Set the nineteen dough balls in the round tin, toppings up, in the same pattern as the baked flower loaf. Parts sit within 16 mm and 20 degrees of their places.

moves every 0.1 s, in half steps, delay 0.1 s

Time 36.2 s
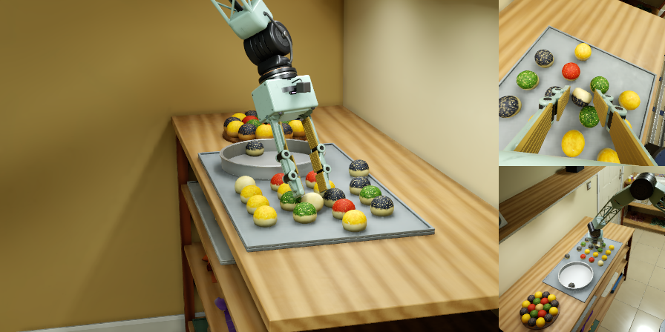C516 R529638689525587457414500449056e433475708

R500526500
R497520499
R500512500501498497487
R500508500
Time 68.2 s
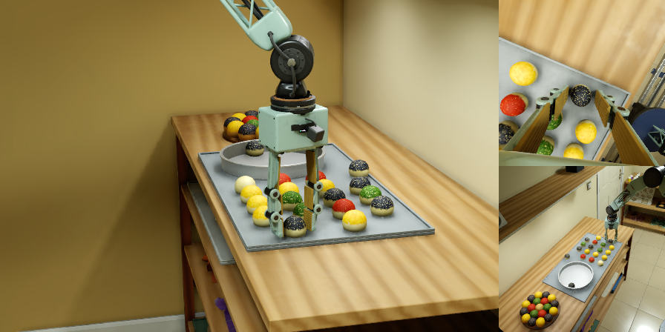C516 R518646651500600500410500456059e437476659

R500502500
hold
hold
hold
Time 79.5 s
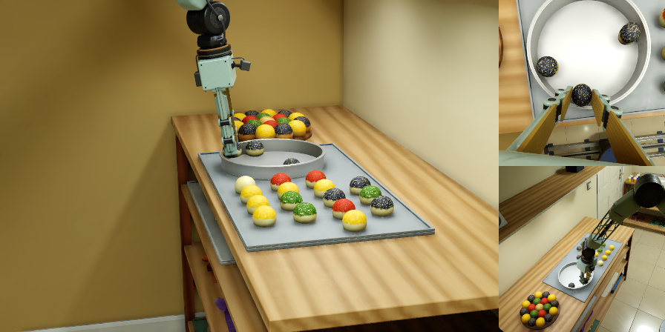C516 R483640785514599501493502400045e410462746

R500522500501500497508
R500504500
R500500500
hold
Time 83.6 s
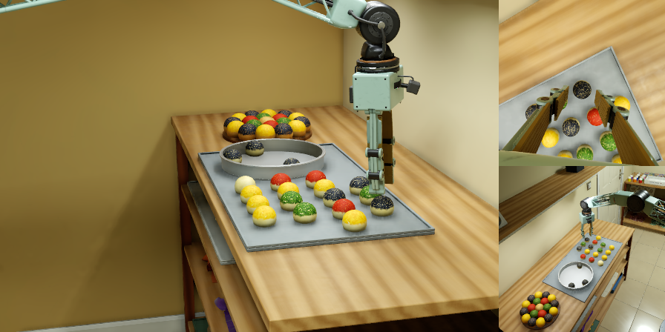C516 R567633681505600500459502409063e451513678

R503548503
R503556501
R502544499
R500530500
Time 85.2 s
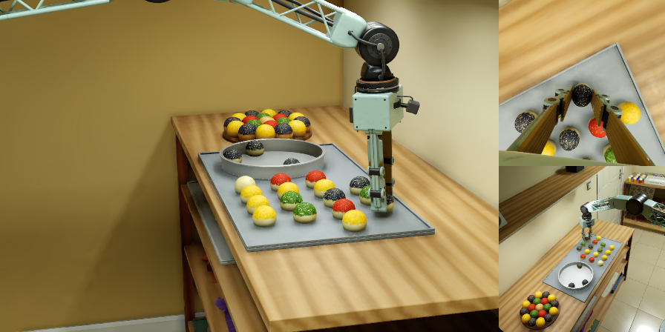C516 R568642682506600500459502409044e452519678

R482446557501494502500
R471468589501490502500
R469486605499490503500
R467488606499490503500
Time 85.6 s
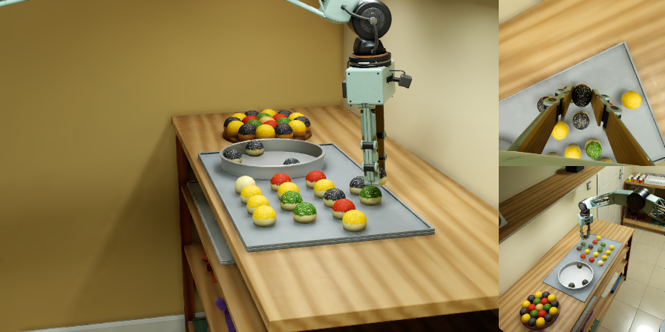C516 R565632690506600501462503407044e449506685

R467488606500490500500
R467490606500490500500
R467492606501488502500
R467496606501488504500
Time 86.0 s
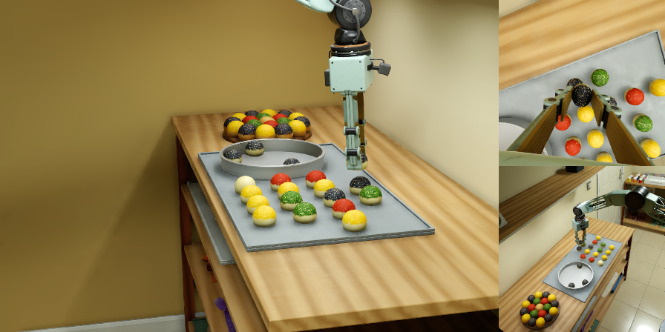C516 R558630714506600500469502405044e445498699

R467496606501490502500
R467496606503490501500
R467498606503488501500
R469498605503488501500
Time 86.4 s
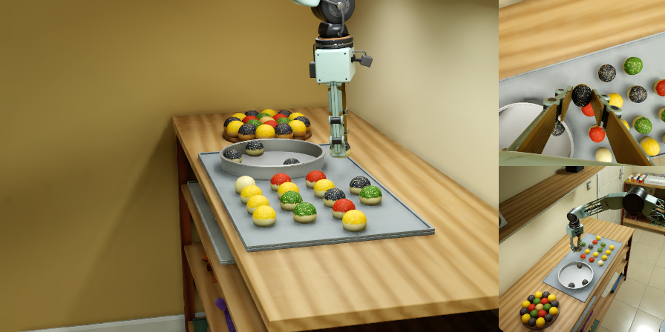C516 R551629737506600500477502403044e441496713

R467500606503490501500
R469504605501490502500
R470506601501490502500
R471508594502490499500
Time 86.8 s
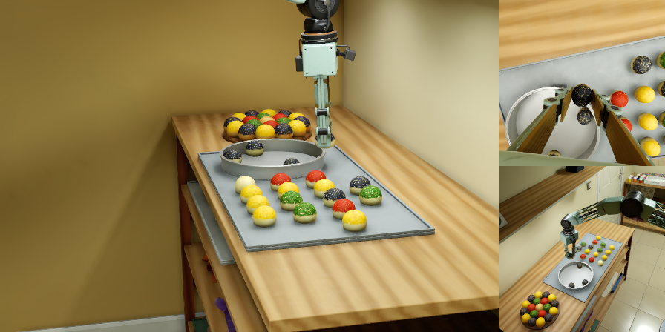C516 R543629764505600501487502401044e437496726

R478508574502492499500
R484510552
R493510526503498501500
hold
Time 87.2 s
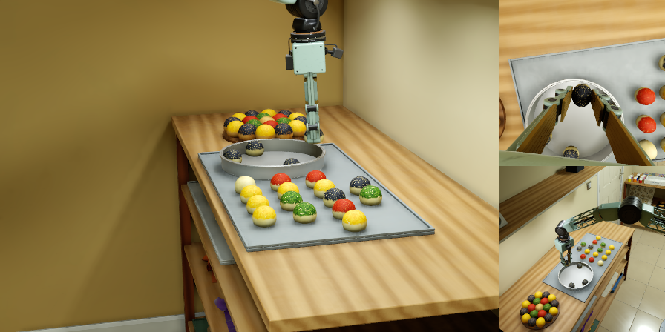C516 R538630779505600501492501400044e434499736

hold
hold
R499524498
R499550498
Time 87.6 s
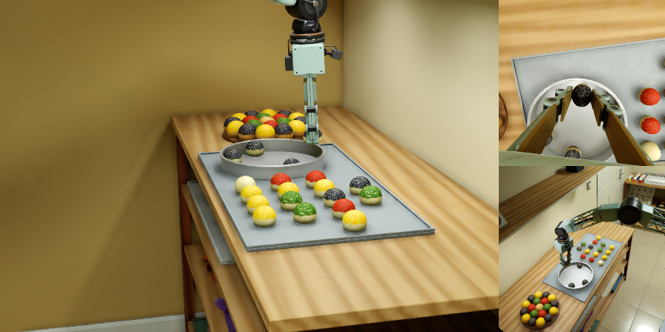C516 R537631781505600502493502400044e434500736

R501566497
R500558500
R500538500
R500520500499500498508
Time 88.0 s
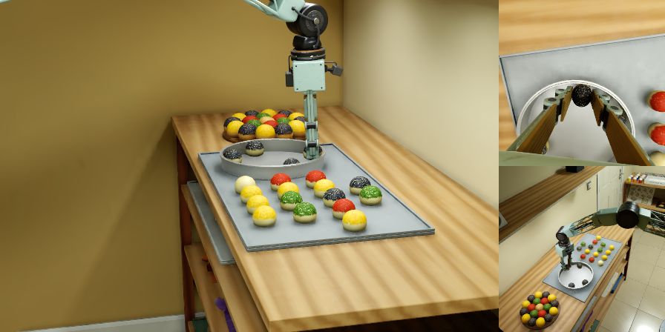C516 R537643781504600502493502400044e436508737

R499506498
hold
R500502500
hold
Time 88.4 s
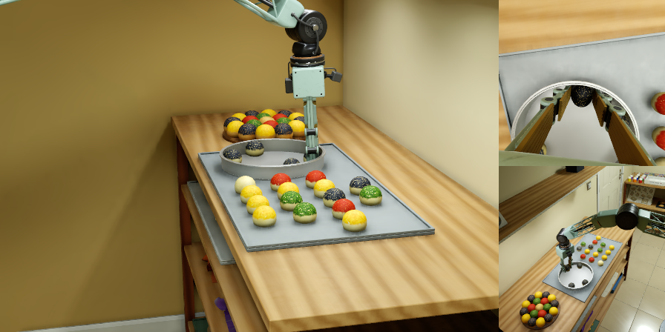C516 R537646781505600502493502400053e436509737

hold
hold
R500482500
R500462500
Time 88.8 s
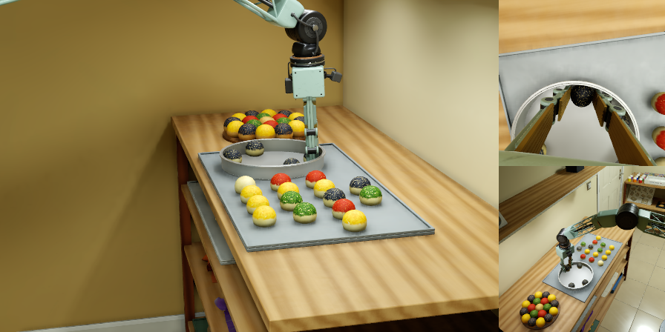C516 R537646781505600502493502400053e436509737

R503444492500496500500
R508442482500488500510
R515456457499478503500
R522474437499470503500
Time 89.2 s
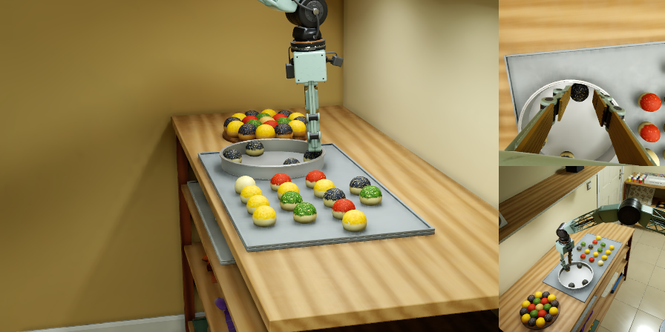C516 R538635779506600502497502400053e435501735

R528488426499466503500
R528492424499464503500
R528494426498464501500
R528496424498464501500
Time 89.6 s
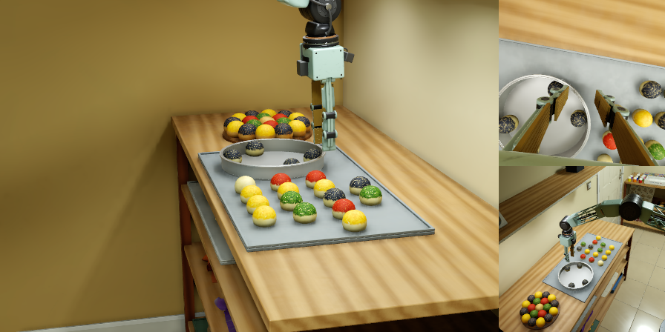C516 R545631762504600502525502403063e438500726

R528496424498466501500
R530498425497466499500
R529500423496466500500
R526502425496466500500
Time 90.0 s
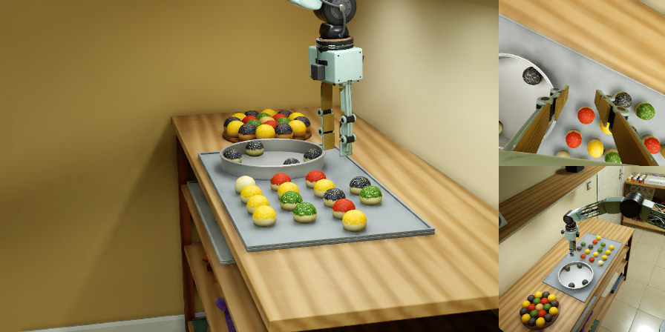C516 R551630745503600502551501414063e442502716

R528504426497464499500
R526506427498464501500
R527508429498468501500
R525512434497470499500
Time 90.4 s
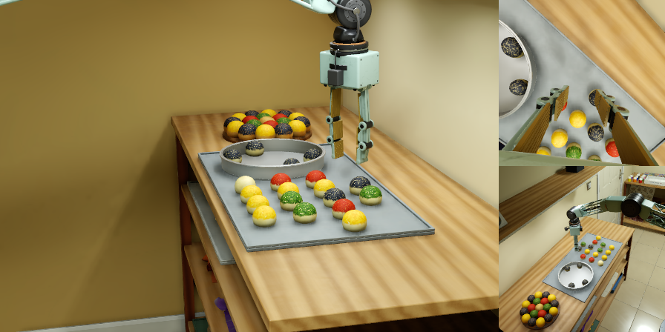C516 R556631731502600502570500428063e446507706

R520512447497476499500
R514512466497484499500
R508508484497492499500
R502502495
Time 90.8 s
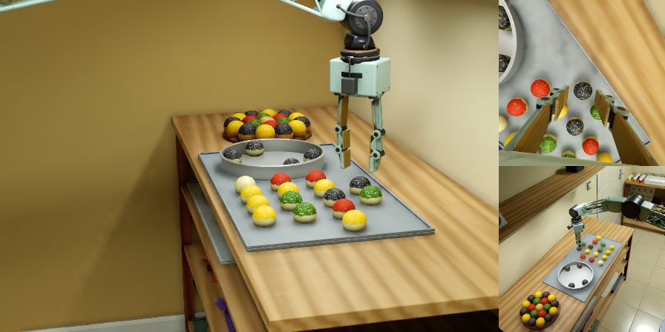C516 R561634719501600501582500443063e448513700

hold
hold
R500526500
R499550498
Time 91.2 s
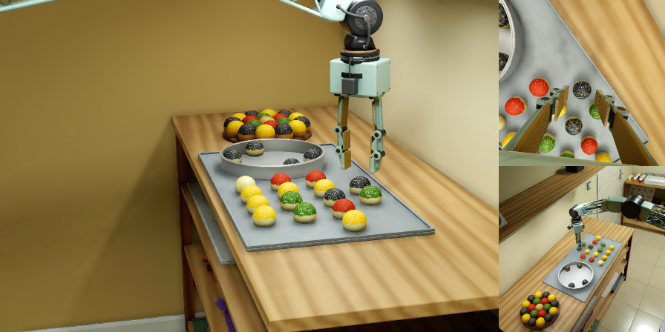C516 R561634719502600500583499444063e448513700

R500560500
R500544500
R500528500
R500520500500500500482
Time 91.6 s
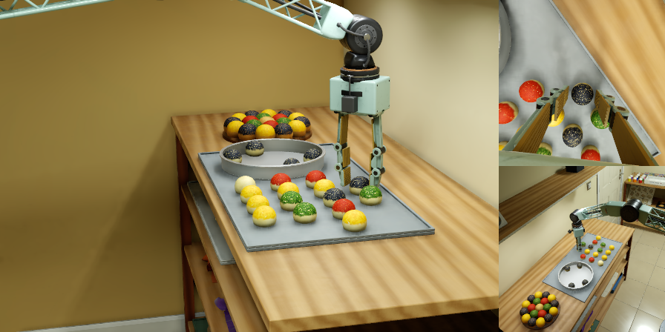C516 R561644719501600500583499444063e450521700

R500508500
hold
R500502500
hold
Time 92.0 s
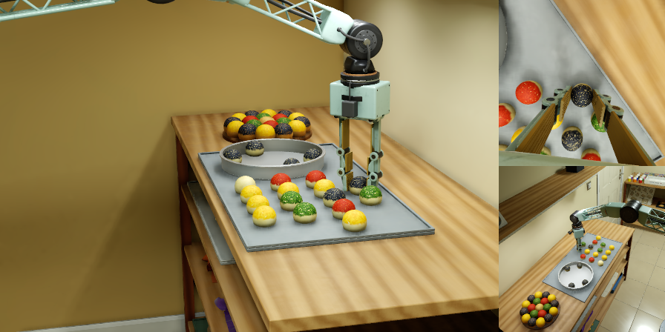C516 R561647719501600500583499444048e450523700

hold
hold
R500484500
R500464500500500500497
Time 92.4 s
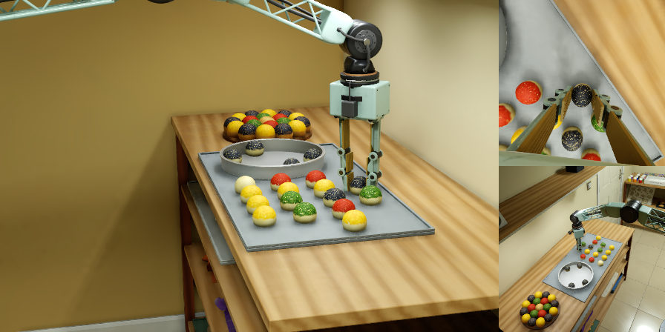C516 R561647719501600500583499444045e450522700

R500440504500500500496
R494432513500500500509
R481446544
R468466576
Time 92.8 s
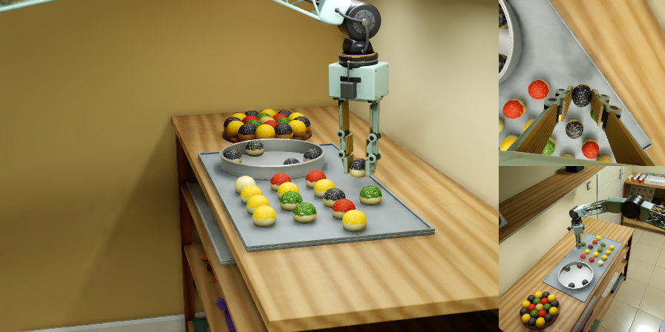C516 R560634721502600501582498443043e448513700

R465484594
R463488595
R462488593
R462490593
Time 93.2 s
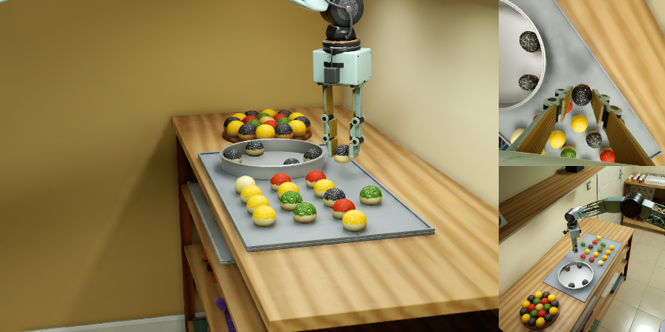C516 R553631738502600500583498444045e444504712

R462494593
R463494595
R462494593
R464496592
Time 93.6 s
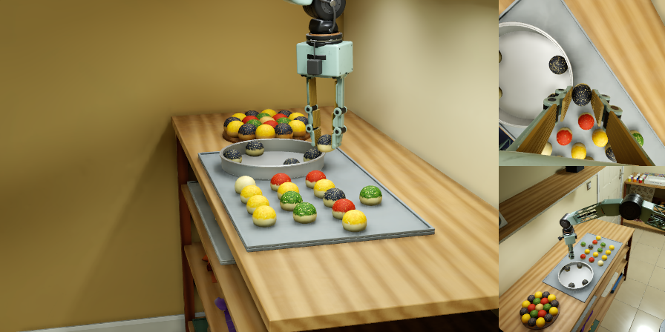C516 R543629761502600500582498443045e439500724

R462498593
R462500593
R462500593
R464502592
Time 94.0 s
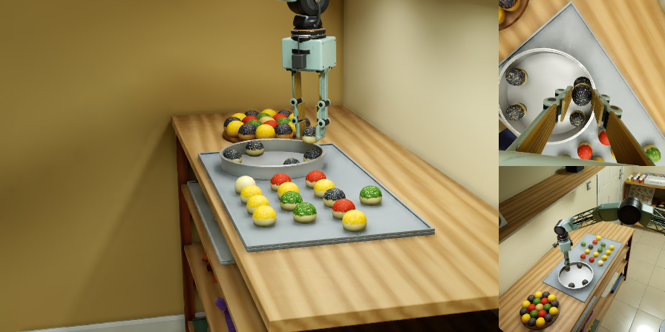C516 R535629782502600500582498443045e434500736

R465506590
R466508583
R472510565
R482510546
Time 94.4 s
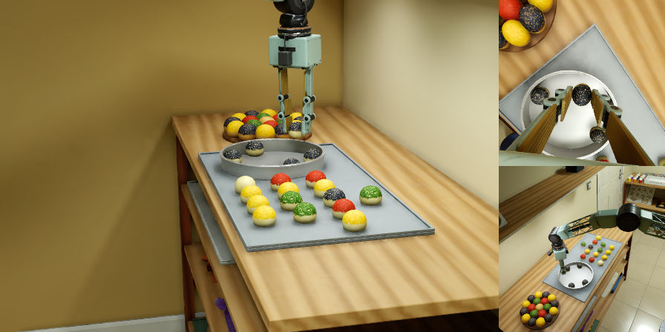C516 R527630801502600499582498443045e430503747

R492508523
hold
hold
hold
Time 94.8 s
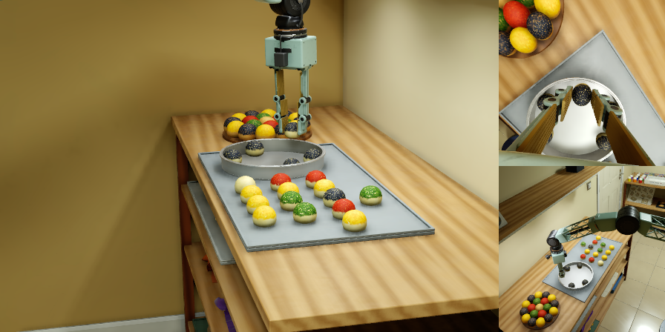C516 R526631805502600499583498444045e428505751

R500522500
R500544500
R500556500
R500546500
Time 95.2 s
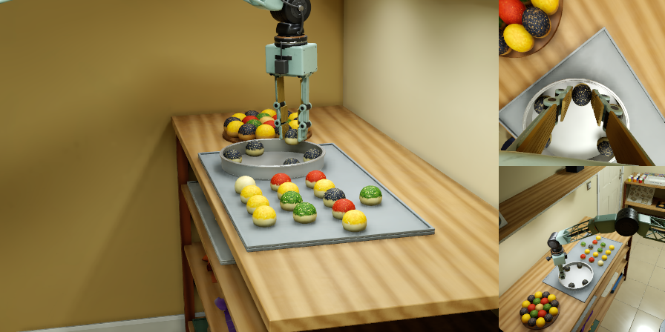C516 R526638805501600500583499444045e429508751

R500532500
R500518500502500499508
R500504500
R500500500
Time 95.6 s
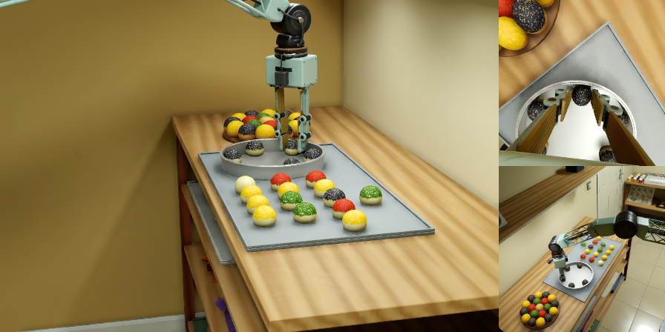C516 R526644805501600501583499444045e430513752

hold
hold
hold
hold
R500482500
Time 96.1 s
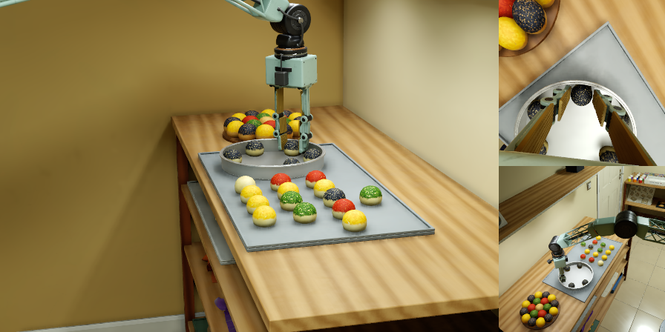C516 R526644805501600501583499444053e430512751

R501464497
R503450481
R506454461498500501510
R512466433
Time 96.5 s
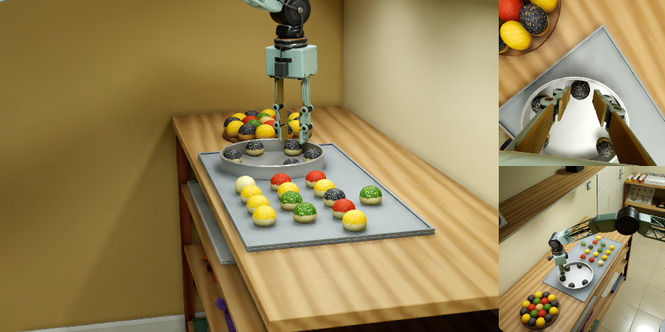C516 R526637804502600501583499444053e429507750

R513480410
R515490399501500502500
R515492399
R515492399
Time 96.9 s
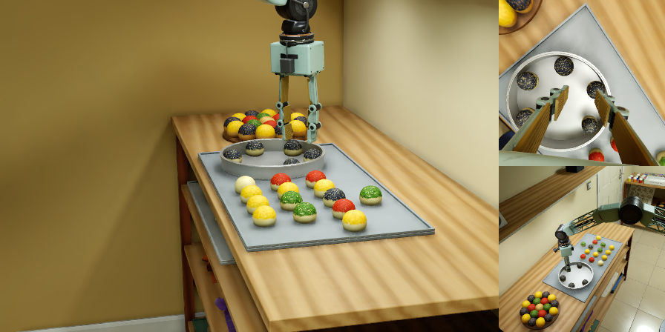C516 R529632783502600501583499444063e431496740

R515494399
R515496399
R515496399
R516498401
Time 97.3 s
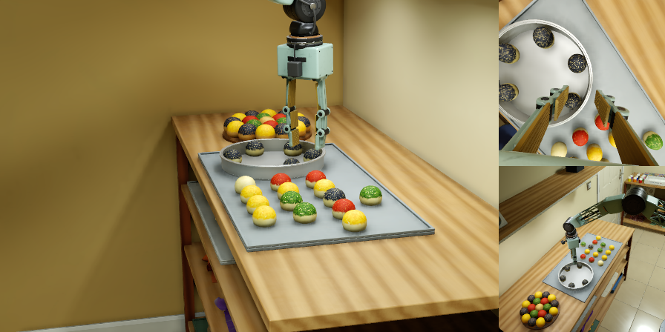C516 R533631761502600501583500444063e434489726

R516498401497500503500
R517498398
R517500398
R516500401
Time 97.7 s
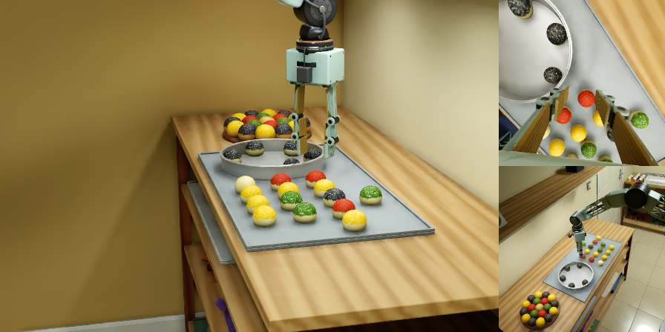C516 R537631738500600501583500444063e437487713

R516502401
R515506399
R514506402
R516508405
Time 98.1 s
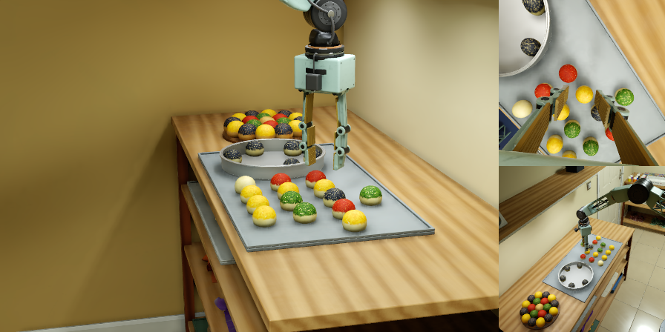C516 R540631716500600501583501444063e440486700

R513510410
R510510429
R508508451
R505506476
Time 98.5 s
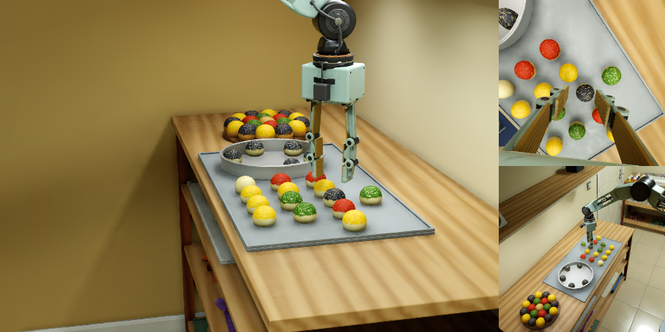C516 R543633699500600501583501444063e442487689

hold
hold
hold
R500526500
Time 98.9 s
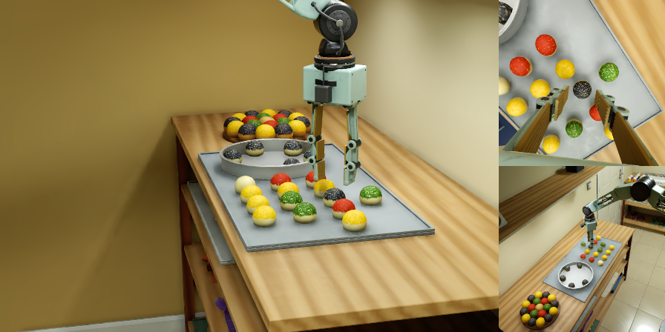C516 R543634697500600500583500444063e443488687

R501550502
R501560502
R499546503
R500528500
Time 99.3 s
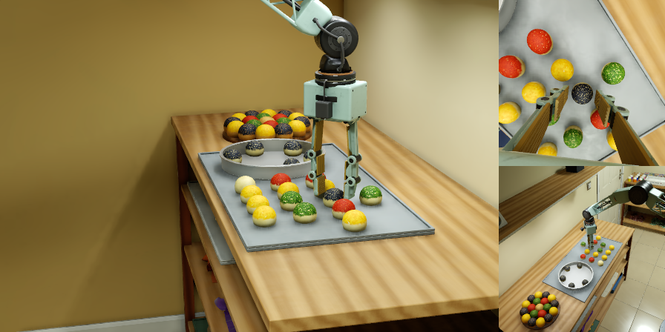C516 R543642697499600500583500444063e445494688

R500518500500500500482
R500508500
R500502500
hold
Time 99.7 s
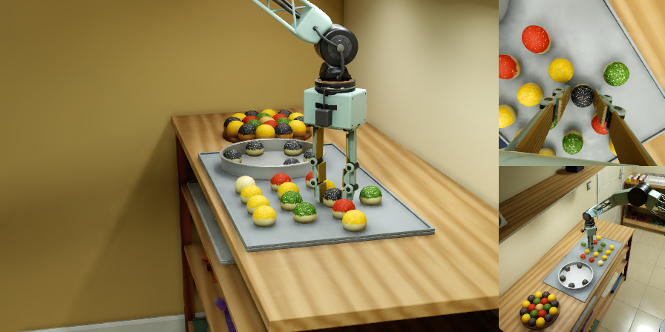C516 R543647697499600500583501444050e446497688

hold
hold
R500502500500500500497
hold
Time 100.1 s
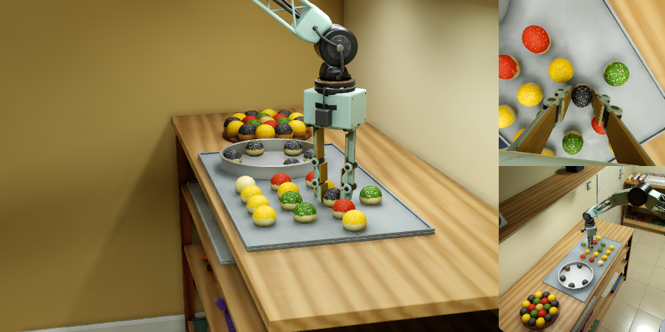C516 R543647697500600500583500444045e446497688

hold
R500482500
R501462502
R497438508
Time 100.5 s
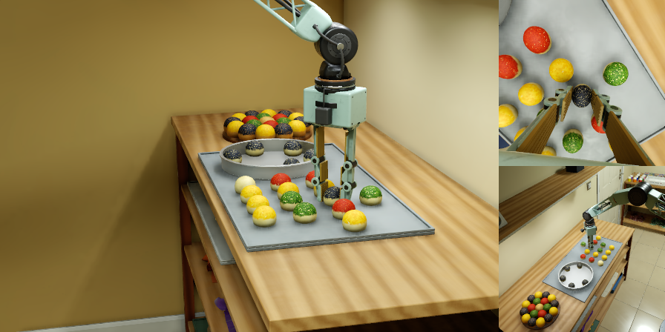C516 R543644697500600500583500444044e445496688

R486432519
R465444547
R444466574
R435484589
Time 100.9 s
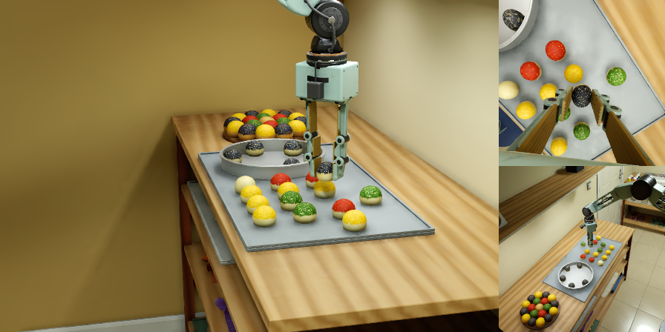C516 R540632702500600501583500444044e441484691

R433486590
R435488589
R435492589
R435496589
